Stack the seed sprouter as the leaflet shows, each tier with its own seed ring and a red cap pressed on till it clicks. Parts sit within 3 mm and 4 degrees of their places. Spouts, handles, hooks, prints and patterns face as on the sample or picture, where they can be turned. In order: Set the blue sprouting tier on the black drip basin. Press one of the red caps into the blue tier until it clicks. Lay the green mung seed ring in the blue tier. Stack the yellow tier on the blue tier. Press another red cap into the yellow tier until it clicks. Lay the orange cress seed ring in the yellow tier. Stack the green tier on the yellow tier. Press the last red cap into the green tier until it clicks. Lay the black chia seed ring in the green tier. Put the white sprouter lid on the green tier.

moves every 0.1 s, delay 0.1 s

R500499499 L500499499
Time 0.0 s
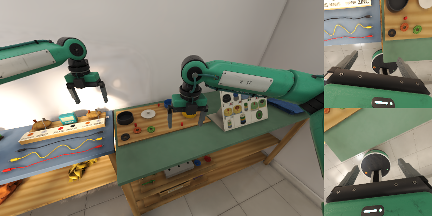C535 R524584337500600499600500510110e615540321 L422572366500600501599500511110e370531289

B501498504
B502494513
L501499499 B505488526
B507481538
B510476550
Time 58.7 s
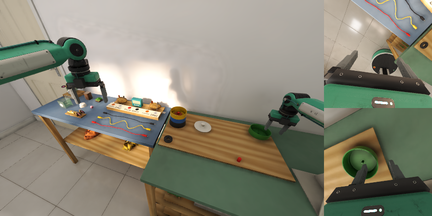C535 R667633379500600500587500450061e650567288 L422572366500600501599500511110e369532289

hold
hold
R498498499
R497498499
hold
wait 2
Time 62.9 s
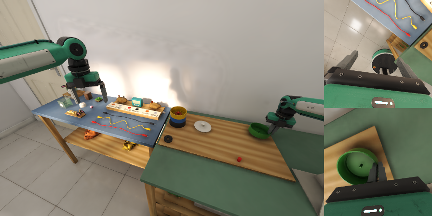C535 R665636379500600500587500451003e645549293 L422572366500600501599500511110e369531289

R453479509e501507501
R447484511e497507507
R447486511e494505511
R447486511
R446486511
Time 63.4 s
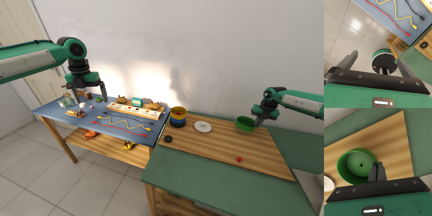C535 R641627385500600500587500451003e646551293 L422572366500600501599500511110e369531289

R445486512
R446487511
R447487511
R447487511e477490525
R447486511e475489525
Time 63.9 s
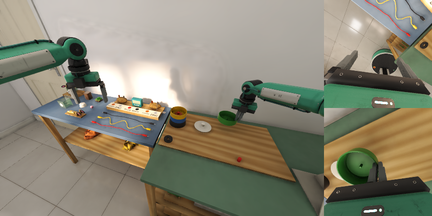C535 R613621391500600500587500451003e639547302 L422572366500600501599500511110e369531289

R446486511e474491524
R446487511e472493525
R447487511e470493525
R447487511e468493524
R447487511e466494524
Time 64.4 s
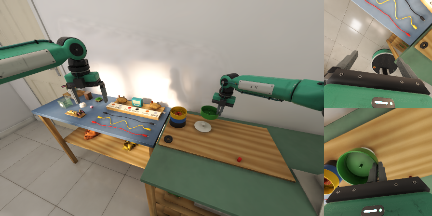C535 R586615397500600500587499451003e626542313 L422572365500600501599500511110e369531289

R447486511e465496523
R447486511e462496523
R448487511e460497522
R447488511e457498522
R447490511e456501520
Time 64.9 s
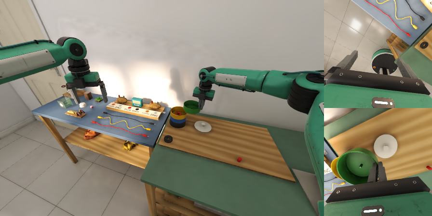C535 R558609404500600500587499451003e608539324 L422572365500600501599500511110e369531289

R455498509e460504517
R468509506
R484513503
R495507501
R500501499
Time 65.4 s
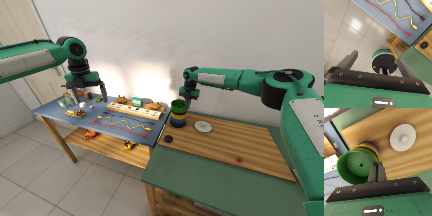C535 R541611407501600500587499451003e593540330 L422572365500600501599500511110e370531289

hold
hold
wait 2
R502499498
hold
hold
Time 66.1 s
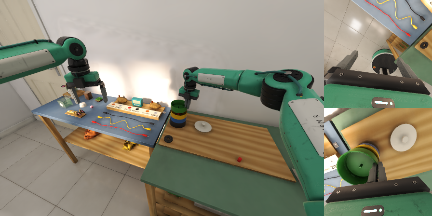C535 R541611407500600500587500451003e592540331 L422572365500600501599500511110e370531289

hold
R500504499
R501510499
R501513498
R501511498
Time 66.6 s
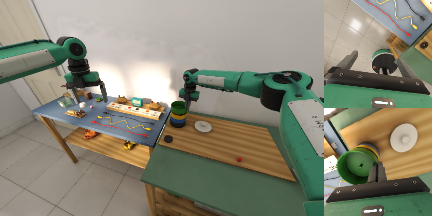C535 R541614407500600500587500451003e593541331 L422572365500600501599500511110e370531289

R501506499
hold
R500499499
hold
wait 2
R501499499500500500530
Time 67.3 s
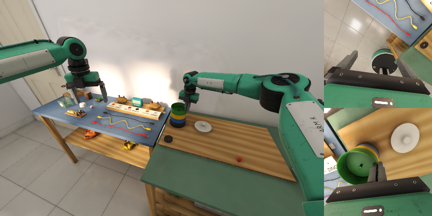C535 R541617407500600500587500451003e593543331 L422572365500600501599500511110e370531289

hold
hold
hold
R500492498
R500480498
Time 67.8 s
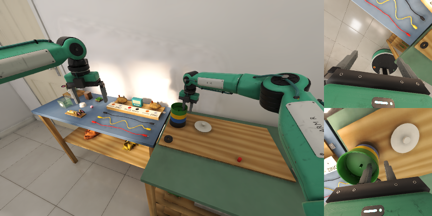C535 R542617407500600500587499451033e593543331 L422572365500600501599500511110e370531289

R507471491
R517470479
R528481468
R534499461e543491478
R536513459e544498476
